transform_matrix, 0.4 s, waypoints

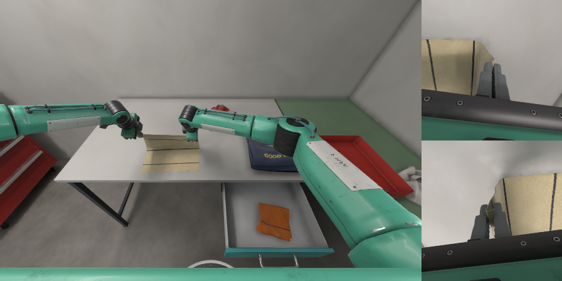R 718 87 909, 39 1 -92, -92 -2 -39, 8. L 708 359 935, 39 0 -92, 92 2 39, 2. Base. Head 0 45. Camera 139 2 1469, 70 0 -71, 0 -100 0
right matrix: 0.022 -0.920 0.390 0.718 -1.000 -0.020 0.009 0.087 0.000 -0.390 -0.921 0.909; gripper: 0.008
left matrix: -0.016 0.920 0.392 0.708 1.000 0.018 -0.001 0.359 -0.008 0.392 -0.920 0.935; gripper: 0.002
base: 0.000 0.000 0.000
head: 0.001 0.785

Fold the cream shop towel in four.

right matrix: 0.029 -0.837 0.547 0.695 -1.000 -0.023 0.019 0.085 -0.003 -0.547 -0.837 0.899; gripper: 0.005
left matrix: -0.024 0.832 0.554 0.674 1.000 0.023 0.009 0.357 -0.005 0.554 -0.833 0.922; gripper: 0.000
base: 0.000 0.000 -0.001
head: 0.001 0.786
